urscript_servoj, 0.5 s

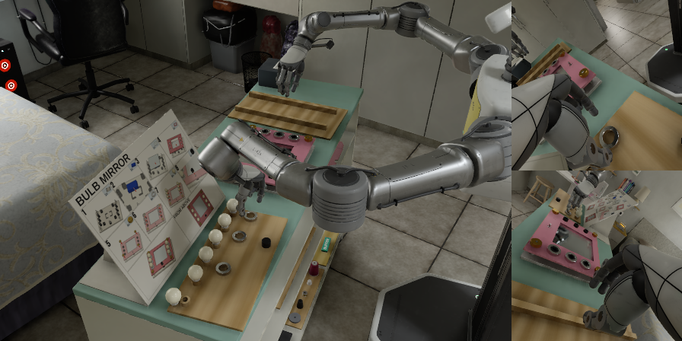R joints 71 68 -62 91 122 -55 -44, 696 -250 947, 6 16 -98, 30 94 17, 36, tips 14 25 134, 26 77 136, 6 76 135, -11 44 71. L joints 73 66 -71 88 128 -73 -75, 629 286 872, 0 0 -100, 26 97 0, 37, tips 13 -14 134, 16 -87 136, 7 -47 80, -11 -43 71. Torso joints 630. Base. Camera 243 1255 1740, 29 -76 -59, -93 -36 -1
servoj([1.2421, 1.1857, -1.0783, 1.5819, 2.1288, -0.9645, -0.7675]) # right
rq_move(166) # right
set_thumb([0.014, 0.025, 0.134]) # right
set_index([0.026, 0.077, 0.136]) # right
set_middle([0.006, 0.076, 0.135]) # right
set_ring([-0.011, 0.044, 0.071]) # right
servoj([1.2720, 1.1555, -1.2413, 1.5383, 2.2301, -1.2703, -1.3138]) # left
rq_move(165) # left
set_thumb([0.013, -0.014, 0.134]) # left
set_index([0.016, -0.087, 0.136]) # left
set_middle([0.007, -0.047, 0.080]) # left
set_ring([-0.011, -0.043, 0.071]) # left
set_torso([0.630])
set_base([0.000, 0.000, 0.0000])

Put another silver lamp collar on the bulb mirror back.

rq_move(165) # right
set_thumb([0.014, 0.024, 0.134]) # right
set_middle([0.006, 0.077, 0.136]) # right
servoj([1.2290, 1.1343, -1.2340, 1.5111, 2.2271, -1.2564, -1.3496]) # left
rq_move(181) # left
set_thumb([0.014, -0.017, 0.134]) # left
set_index([0.016, -0.078, 0.136]) # left
set_middle([0.006, -0.047, 0.079]) # left
